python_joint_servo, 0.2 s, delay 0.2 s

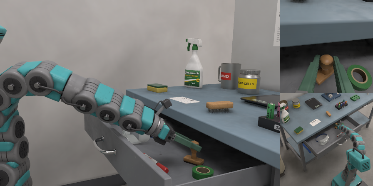R joints 27 -1 8 29 17 2 145, 604 -258 61, 85 -24 -47, -28 -96 0, 29. Torso joints 210. Camera 103 -919 378, 41 90 -18, 91 -41 1
arm.servo_j([0.464, -0.010, 0.134, 0.506, 0.294, 0.030, 2.535])
arm.gripper.move(0.029)
torso.move(0.210)

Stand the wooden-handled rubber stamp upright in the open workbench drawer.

arm.gripper.move(0.047)
